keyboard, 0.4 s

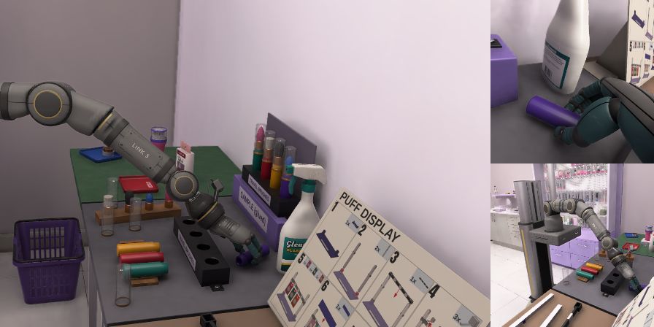R 63 603 1164, 38 86 33, 74 -7 -67, 23, tips 13 21 104, 18 56 105, 3 57 105. Base. Camera 623, 3 32 95, 100 -9 0

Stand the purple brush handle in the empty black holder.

> a5 r28 s5 k9 q3 j5 x15 index 0 -2 0
